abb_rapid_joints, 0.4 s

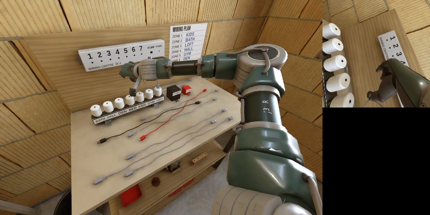R joints 120 54 -123 100 41 -31 39, 694 -227 190, 59 -25 -77, 73 57 38, 43, tips 15 7 124, 15 86 125, 6 44 75, -10 40 66, -21 39 60. Torso joints 649. Base. Head -33 41. Camera 125 -50 499, 64 -41 -65, -54 -84 0
MoveAbsJ [119.7,54.5,-123.2,100.2,40.9,-31.2,39.1], vmax, fine, tool0;
g_MoveTo 42.7;
Set_thumb [14.9,7.3,124.5];
Set_index [14.9,86.0,125.4];
Set_middle [5.8,44.0,74.7];
Set_ring [-9.9,40.3,66.0];
Set_little [-21.3,39.4,59.6];
Set_torso [648.7];
Set_base [0.0,0.0,0.0];
Set_head [-32.9,40.7];

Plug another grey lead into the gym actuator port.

MoveAbsJ [117.7,47.9,-121.9,92.6,55.4,-35.7,44.0], vmax, fine, tool0;
g_MoveTo 42.5;
Set_thumb [14.9,7.4,124.5];
Set_index [15.4,86.1,125.4];
Set_middle [5.8,44.0,74.8];
Set_ring [-9.8,40.2,65.9];
Set_little [-21.1,39.4,59.6];
Set_head [-32.8,40.7];
